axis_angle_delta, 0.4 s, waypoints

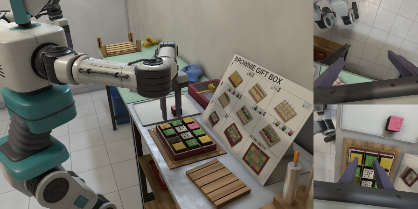R 379 -368 76, 0 0 -100, 89 -46 0, 44. L 330 290 237, 0 0 -100, 0 100 0, 128. Base. Camera -308 -999 620, 62 64 -47, 69 -72 -8

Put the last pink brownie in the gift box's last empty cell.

right position: 11.4 7.4 -0.6; rotation: -0.02 -0.11 -0.99 2.8; gripper: 4.7
left position: 0.0 0.0 0.0
base: 0.0 0.0 0.0
